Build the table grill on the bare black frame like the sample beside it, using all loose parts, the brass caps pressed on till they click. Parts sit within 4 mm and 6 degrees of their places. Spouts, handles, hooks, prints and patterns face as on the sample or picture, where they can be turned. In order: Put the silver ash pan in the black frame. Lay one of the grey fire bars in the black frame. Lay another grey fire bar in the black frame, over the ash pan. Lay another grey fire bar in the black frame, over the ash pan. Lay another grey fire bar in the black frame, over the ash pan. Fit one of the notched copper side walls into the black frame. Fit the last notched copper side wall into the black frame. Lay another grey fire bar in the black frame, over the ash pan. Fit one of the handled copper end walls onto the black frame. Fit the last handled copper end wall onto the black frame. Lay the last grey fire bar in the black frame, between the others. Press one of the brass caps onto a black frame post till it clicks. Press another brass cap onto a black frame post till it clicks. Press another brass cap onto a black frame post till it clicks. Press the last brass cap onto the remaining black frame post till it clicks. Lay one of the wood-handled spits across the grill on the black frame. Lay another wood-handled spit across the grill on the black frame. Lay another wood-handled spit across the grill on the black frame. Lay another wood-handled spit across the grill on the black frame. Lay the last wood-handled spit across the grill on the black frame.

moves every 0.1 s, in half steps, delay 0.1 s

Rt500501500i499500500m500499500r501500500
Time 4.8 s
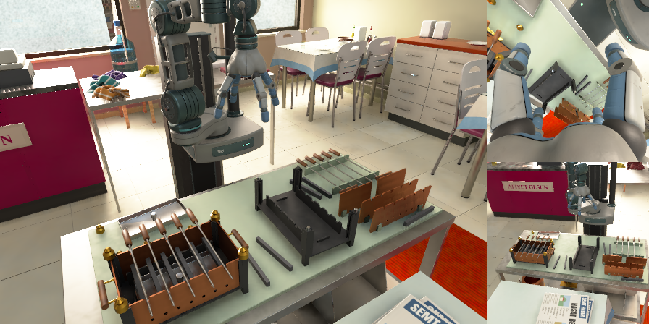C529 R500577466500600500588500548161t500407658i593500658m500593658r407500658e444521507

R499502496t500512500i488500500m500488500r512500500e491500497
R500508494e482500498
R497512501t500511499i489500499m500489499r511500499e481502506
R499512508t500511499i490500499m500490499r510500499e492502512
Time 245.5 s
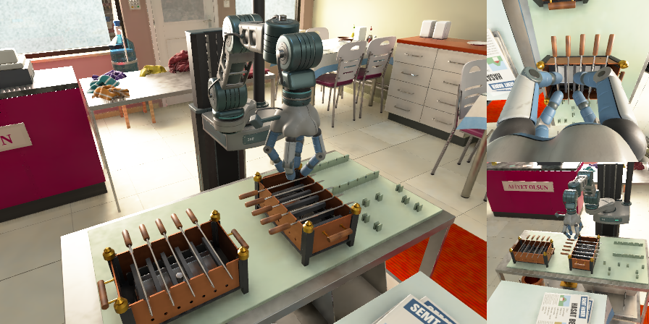C529 R526596412500600500534500594035t500473657i527500657m500527657r474500657e498530479

hold
R500500500500502500500
hold
hold
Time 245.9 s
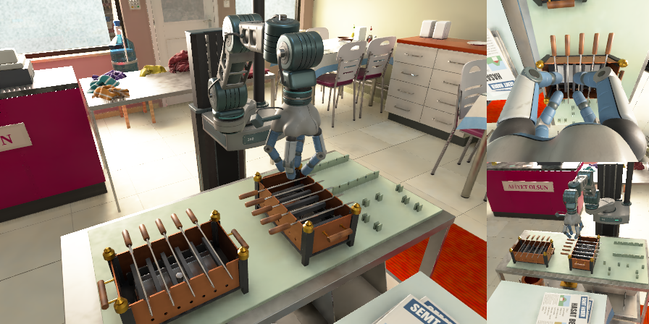C529 R526596413500600500534500594035t500473657i527500657m500527657r474500657e498530479

hold
hold
hold
hold
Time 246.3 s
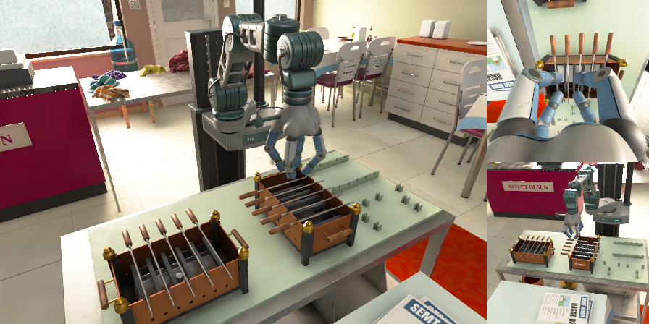C529 R526596413500600500534500594035t500473657i527500657m500527657r474500657e498530479

hold
hold
hold
hold
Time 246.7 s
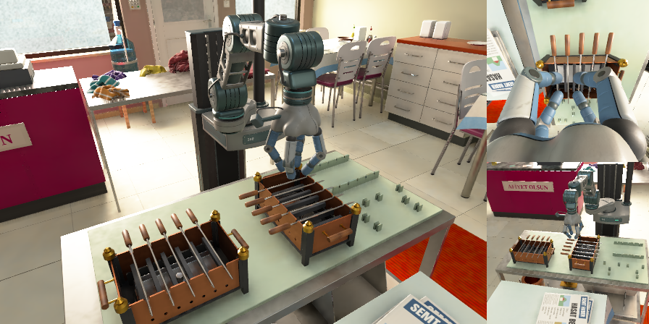C529 R526596413500600500534500594035t500473657i527500657m500527657r474500657e498530479

done
